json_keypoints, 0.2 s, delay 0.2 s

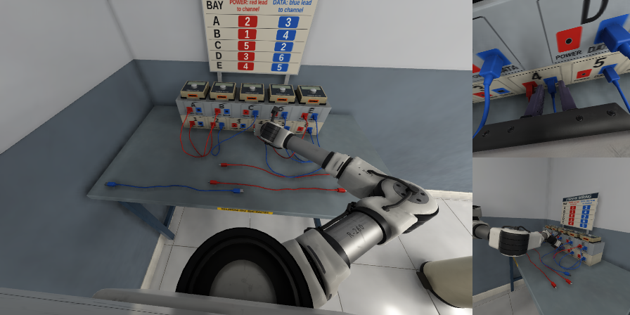R 864 -81 43, 81 0 -59, 1 -100 0, 28. Base. Head 5 50. Camera 247 7 545, 64 6 -76, 9 -100 0
{"arm": {"points": [766.8, -81.3, 113.5, 864.0, -57.0, 43.2, 864.2, -104.9, 43.3]}, "base": [0.0, 0.0, 0.000], "head": [0.088, 0.871]}

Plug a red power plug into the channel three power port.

{"arm": {"points": [755.1, -82.9, 122.7, 852.3, -57.7, 52.7, 852.9, -105.6, 52.8]}}
